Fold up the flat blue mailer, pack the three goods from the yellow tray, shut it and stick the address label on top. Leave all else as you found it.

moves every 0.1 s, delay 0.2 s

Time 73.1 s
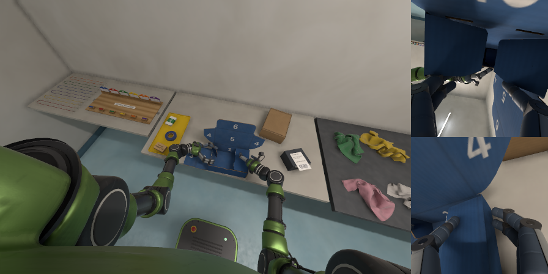C556 R562710351500565576594527477057t500456647i512529646m488532647e553662225 L510707355595513471528509596083t500549645i512447646m488451647e448658279 E515555

R499515500493500466500t500518494i500486496m500479494
R498513499494500475500t500505500i500487498m500483497
Rt500494504i500494500m500491500
R497507499t500490504i500497500m500496500
Rt500490504i500498500m500498500
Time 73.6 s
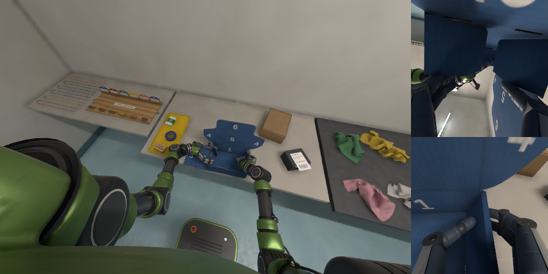C556 R562715352530565570595481476015t500486640i512520644m488517644e553662225 L510707355595513471528509596082t500548645i512447646m488451647e448658278 E515555

Rt500492502i500498500m500499500
Ri500499500m500499500
Rt500496501m500500501
Ri500499500
Ri500499500m500501500
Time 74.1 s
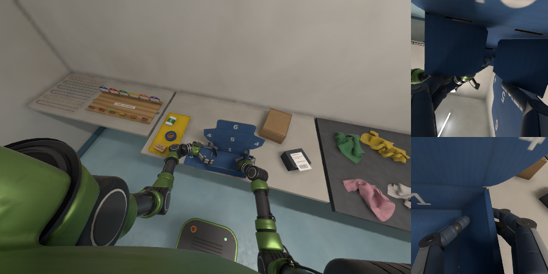C556 R562716352534564569594475477030t500473645i512523646m488519646e553662225 L510707355595513471528509596082t500548645i512447646m488451647e448658278 E515555

Rt500499500i500499500m500499499
Rt500499500
R500502501t500506498i500490497m500493498
R500504503500499501500t500517495i500482494m500486495
R501506504t500526490i500475490m500478491
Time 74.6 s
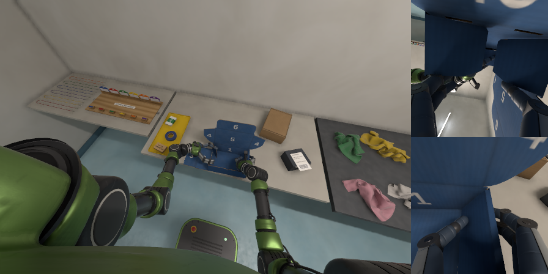C556 R562716352534564569594475477035t500471645i512525647m488521647e553662225 L510707355595513471528509596082t500548646i512447646m488451647e448658278 E515555

R502507503t500523491i500474490m500478491
R502509501t500516494i500474490m500477491
R502510500t500511497i500477492m500481494
R503511500t500508498i500483495m500483495
R503512500t500509497i500487497m500486496
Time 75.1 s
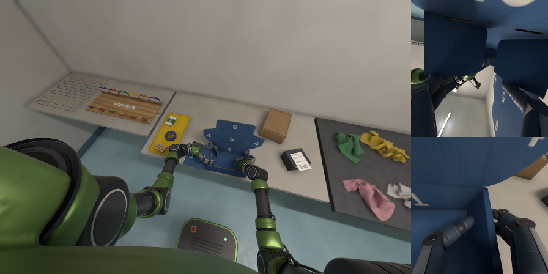C556 R562717353533564569594476477016t500483641i512519644m488515645e553662226 L510707355595513471528509596083t500549645i512447646m488451647e448658278 E515555

Rt500507498i500489497m500488496
Rt500505499i500491498m500490497
Rt500503500i500493498m500492497
Rt500501501i500494499m500493498
Rt500500501
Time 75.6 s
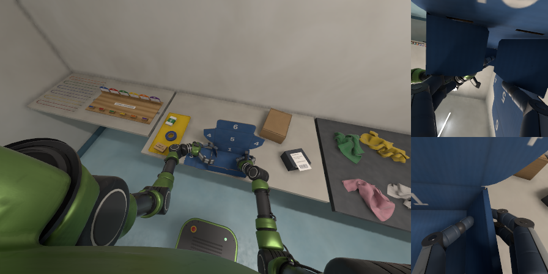C555 R563717353533563570594476477017t500482642i512519645m488515646e554662226 L511707355595513471528509596083t500549645i512448647m488451647e448658279 E515555

Ri500495499m500494498
R503510500498500500500t500500501
Rt500508498i500489497m500489496
R504508500t500516494i500483494m500482493
R505508499t500517493i500482494
R505507499m500482493
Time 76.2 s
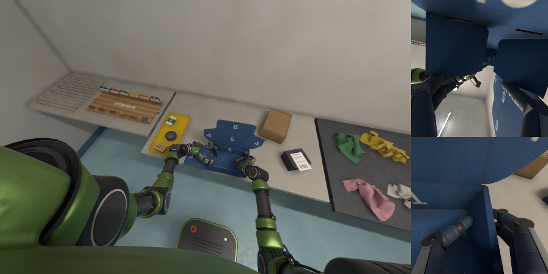C556 R563718353533564570594476478019t500481642i512519646m488515646e554662226 L511707355595513471528509596082t500549645i512448647m488451647e448658279 E515555

R505507499
R505507499
R506507499i500484494
hold
R506507499
hold
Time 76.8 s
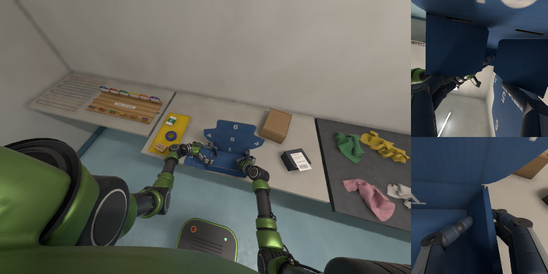C556 R564718353533564570595476478017t500481642i512517645m488513645e554662226 L511707355595513471528509596082t500549645i512448647m488451647e449658278 E515555

hold
R505506499i500486494m500486494
R505506499499500501500
R505506499500500506500
R505506499501500513500
R505505499503501518500
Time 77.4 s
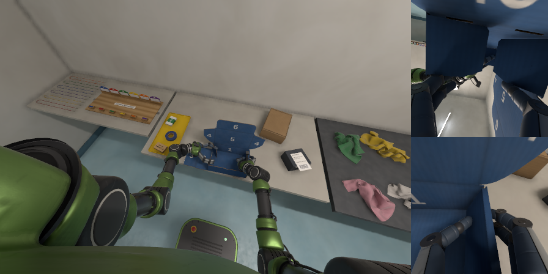C556 R564718353532564570595477478017t500480642i512516645m488512645e554662226 L511707355595513471528509596082t500549645i512448647m488451647e449658278 E515555

R505505499504501521500
R505504499504501522500t500519493i500488496
R506503498504500523500
R506503499505500524500i500492497
R506502499505500523500
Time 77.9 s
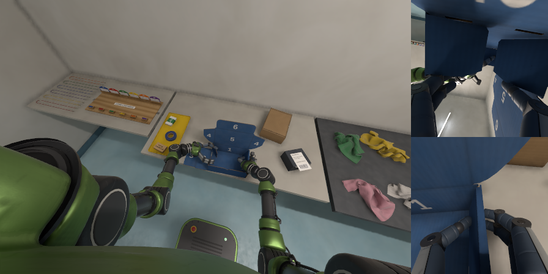C556 R564718352517567573597500477016t500480643i512513644m488512645e554662226 L510707355595513471528509596082t500549645i512448646m488451647e448658278 E515555

R505501499504501517500t500521492i500493498m500484494
hold
Rt500519492i500495500m500483494
R502500499501500503500t500518492i500495499m500482493
hold
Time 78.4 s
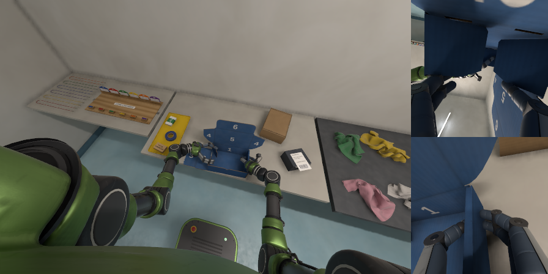C556 R565718352503565576595522478005t500486642i512507642m488510644e554662228 L510707355595513471528509596082t500548646i512447646m488451647e448658278 E515555

Rt500517492i500495499m500481493
hold
hold
R498503500500500486500t500515493i500498500m500484494
R496506501499500471500t500512495i500502501m500488495
R495508501499500458500t500509497i500504502m500490497
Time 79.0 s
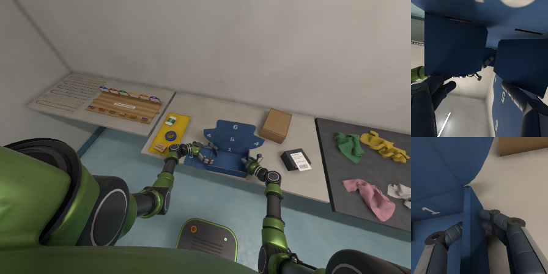C556 R565718352502565576595523478005t500486642i512506643m488509645e554662228 L510707355595513471528509596082t500548646i512447646m488451647e448658278 E515555

R494509501499500455500t500506498i500504502m500492498
R496508501500499466500t500504499i500502501m500494499
R497507501500500479500t500502500i500497498
Ri500495498
hold
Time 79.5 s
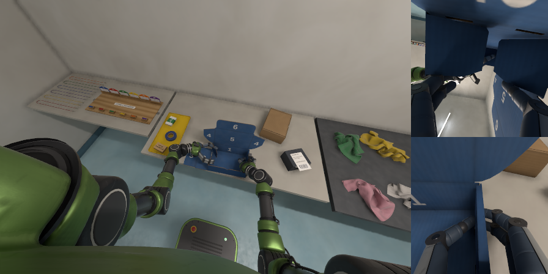C556 R565719353528560575596480479006t500486642i512511646m488507645e553662225 L510707355595513471528509596083t500549645i512448647m488451647e448658279 E515555

Rt500501500
Ri500495498
hold
R500504501501499500500
Rm500495499
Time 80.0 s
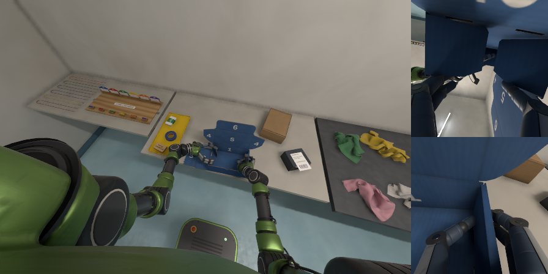C556 R565720352534557575594472478006t500486642i512513646m488507645e553662224 L510707355595513471528509596082t500548646i512448647m488451647e448658278 E515555

Ri500495499
hold
Rt500501500i500496499m500497498
Rt500501500i500499499m500499499
Rt500499500i500501500m500501500
Rt500498500i500502500m500502500
Rt500496500i500503500m500503500
R500502500t500497500
Rt500499500
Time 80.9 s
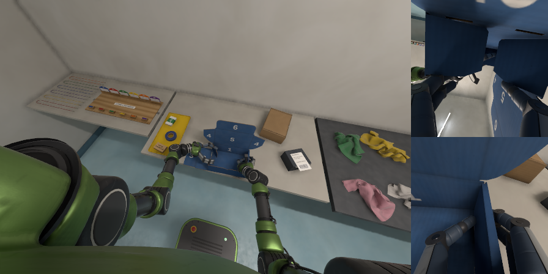C556 R564720352534557575594472478010t500485643i512515646m488509646e553662224 L510707355595513471528509595082t500548646i512448647m488451647e448658278 E515555

Rt500500501i500502500m500507500
Rt500499502m500508501
R501501500t500498502i500502500
Rt500497502
R501498500
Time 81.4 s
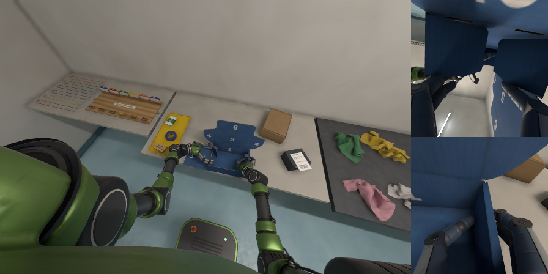C556 R564720352534557575594472478017t500483644i512518646m488516646e553662224 L510707355595513471528509595082t500548646i512448646m488451647e448658278 E515555

R501495500501499501500
R501486501498500505500
R501476501495501511500
R501468502493502516500
R501464501492502521500
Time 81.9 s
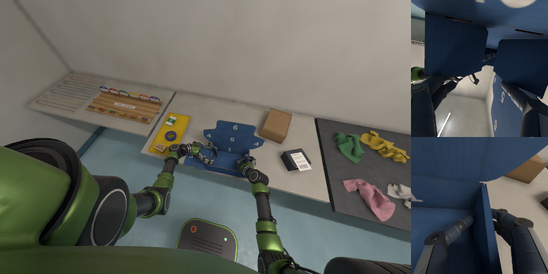C556 R564718352533558574594474478021t500480645i512519646m488519647e553662224 L510707355595513471528509596082t500548646i512447646m488451647e448658278 E515555

R504463500492501528500
R507465498492500535500
R512476494494499540500
R516489490497498540500
R514500490499498530500
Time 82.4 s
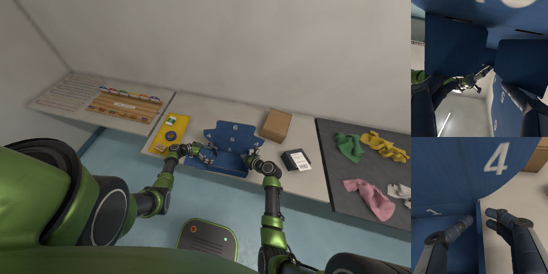C556 R565706352512573567597504478021t500480645i512519646m488519647e554662227 L510707355595513471528509595082t500548646i512447646m488451647e448658278 E515555

R509506494
R504509498
R501511500
R500512500
R500514500
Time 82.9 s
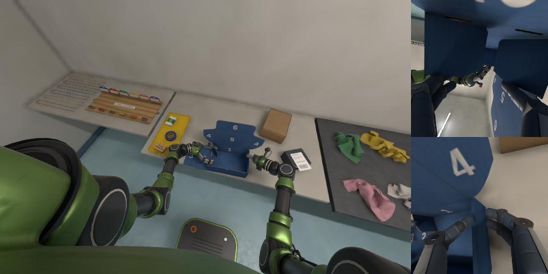C556 R568706349487574566592534480021t500480645i512519646m488519647e556661231 L510707355595513471528509596082t500548646i512447646m488451647e448658278 E515555

R500517500
R500521499
R499522499
hold
hold
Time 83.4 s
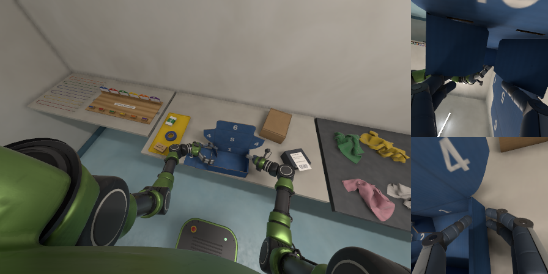C555 R569708350486572568591535480024t500477645i512519646m488519647e557661233 L511707355595513471528509596082t500549645i512448647m488451647e448658279 E515555

Rt500504501
Rt500505501
Rt500506501
Rt500507501
hold
R498518499t500508501
R499509500t500508500
R499499500t500508500
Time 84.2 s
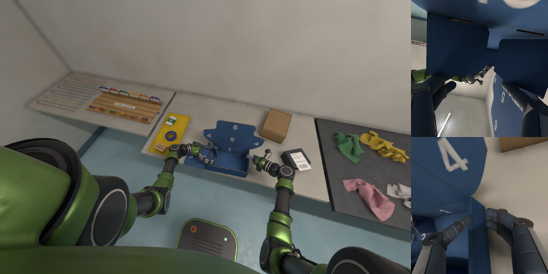C555 R569708351486571568591537481024t500477646i512519646m488519647e557661233 L511707355595513471528509596082t500549645i512449647m488451647e448658279 E515555

R499492500
R498487501497501495500t500507499
R491488506499501482500
R485492510500502468500t500503499
R483509510504502458500t500497500
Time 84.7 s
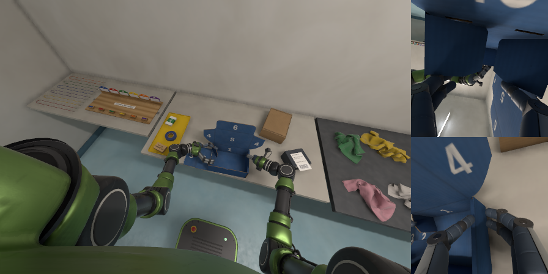C556 R568706349488574566592534479018t500484646i512519646m488519647e556661231 L510707355595513471528509595081t500547646i512447646m488451647e448658278 E515555

R486526506507501456500t500495500
R491539503511499460500t500495500
R495544499512498465500
R498538499510497476500
R499529498506498486500
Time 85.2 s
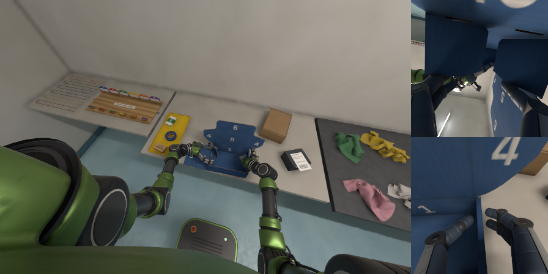C556 R565712352525567570597487478021t500481645i512519646m488519647e553662226 L511707355595513471528509595082t500548646i512447646m488451647e448658278 E515555

R500518498
hold
R500505499
hold
hold
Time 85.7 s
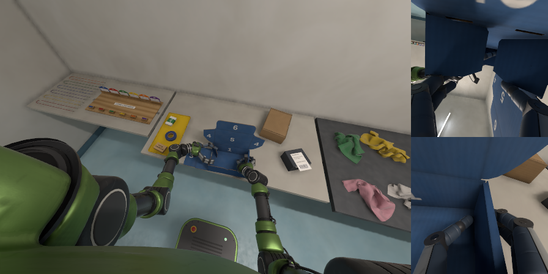C556 R564721352534557575594472478022t500480645i512519646m488519647e553662224 L511707355595513471528509595081t500548646i512447646m488451647e448658278 E515555

hold
Rt500504500i500497501m500495500 L501501499t500499500i500507500m500504500
Rt500505500i500496501 L500496498t500495500i500509500m500506500
Rt500505500i500496500m500495500 L500491498t500492500i500512500m500509500
Rt500505500i500494500m500494500 L498487499t500494500i500509500m500506500
Rt500505500i500499500m500495500 L489482499t500499500i500504500m500501500
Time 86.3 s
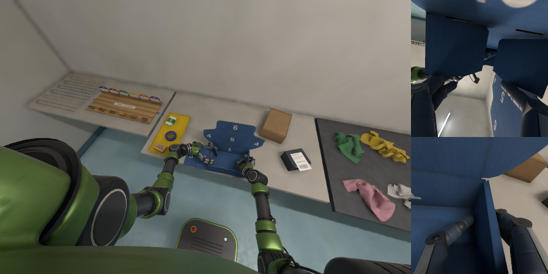C556 R564721352534558574594472479017t500482645i512517647m488516647e553662224 L510707354595513471528509596078t500546646i512450646m488453647e448659277 E515555

Rt500505500m500494500 L478481497t500507500i500495500m500494500
Rt500500499m500494500 L466481496m500494500
Rt500501499i500498499m500499499 L467485496t500506500
Rt500509496i500491497m500494497 L477490498
Rt500519492i500484494m500487494
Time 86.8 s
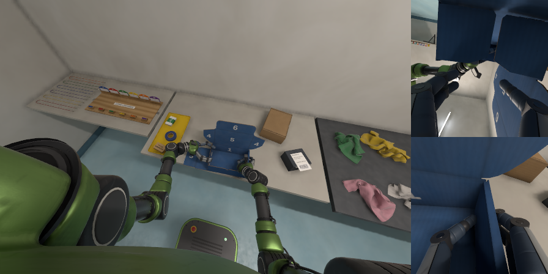C556 R564721352534558574594472479008t500487646i512516647m488510647e553662224 L505701353595513471528509596075t500546646i512454646m488454647e447659273 E515555

Rt500525486i500479490m500481490 L496498499
Rt500523487i500480491m500481490
hold
R500499499500500500500t500522488i500480491
hold
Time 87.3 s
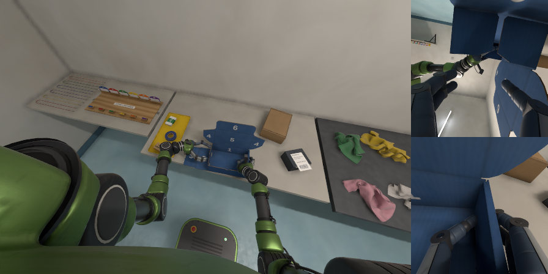C556 R564721352534558574594472479004t500490644i512513647m488508646e553662223 L499699353595513471528509596079t500549646i512453646m488453647e446660271 E515555

hold
hold
hold
R499500498502500500500 L485498486516500505500
R498501497 L469498473533499509500
R498501494502500500500 L459498463547499513500
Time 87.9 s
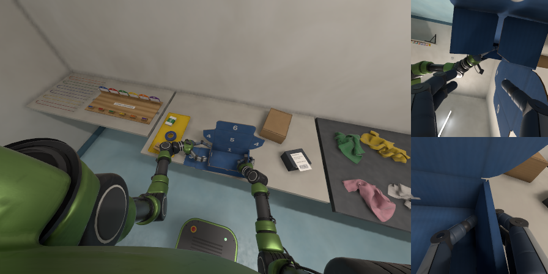C556 R564721352534558574594472479004t500490644i512513646m488508646e553662223 L499699353595513471528509596079t500549646i512453646m488453647e445660271 E515555

R497501490 L457499459552499515500
R496501485502502500500 L460500459554500516500
R495502481 L461502460554500517500
R495502478502504499500 L463505463554500518500
R495502478 L466510467554500519500
